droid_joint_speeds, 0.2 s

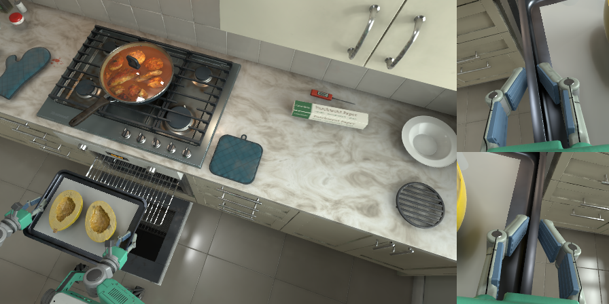R joints 100 55 61 134 21 71 101, 519 -267 837, 82 0 -58, -1 -100 -1, 13. L joints 108 29 55 129 29 77 119, 521 149 835, 82 -1 -58, -1 -100 0, 14. Torso joints 201. Base. Camera 503 -681 2067, 36 13 -92, 34 -94 0

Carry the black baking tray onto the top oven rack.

[-0.01, 0.01, 0.02, 0.01, 0.00, 0.01, -0.01, 1.00, 0.00, 0.00, -0.01, 0.01, 0.00, 0.00, 0.01, 1.00, -0.069, 0.000, 0.000, 0.00]
